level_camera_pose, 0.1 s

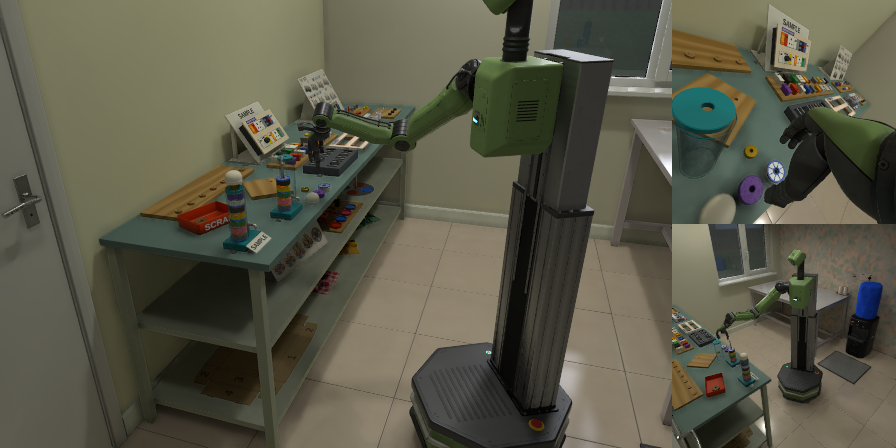R -89 605 1884, 1 100 0, -23 1 97, 67, tips 15 6 125, 24 87 126, 6 88 126, -10 40 66. Base. Camera 741, -1 42 91, 100 2 0
R478651721501600500477501597067t500500500i500500500m500500500r500500500 B500500500

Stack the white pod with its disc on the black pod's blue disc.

R482662728501600499488501599067r500500499
